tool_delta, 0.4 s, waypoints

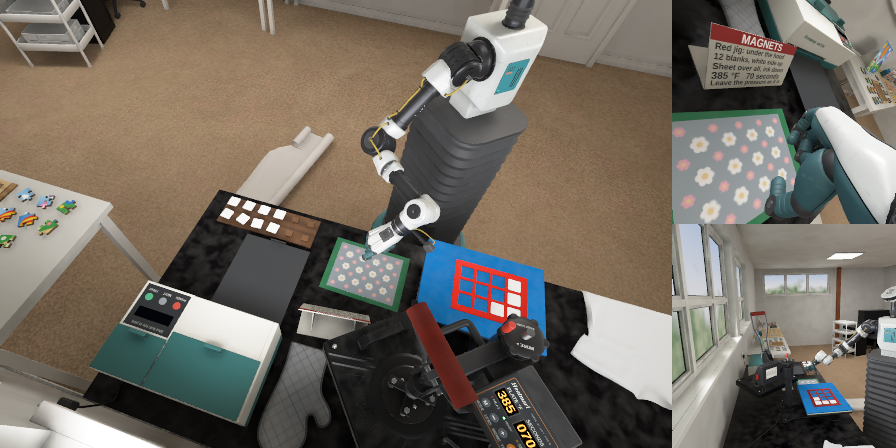R 178 1002 562, -7 99 11, -90 -1 -44, 27, tips 16 17 107, 16 76 108, 6 44 74, -10 40 66, -22 39 60. Base. Camera 1124, 4 83 56, 100 -4 0

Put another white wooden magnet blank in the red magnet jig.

R390587544499492533501t501500500i500500500m500500500r500500499l501500499 B500500500
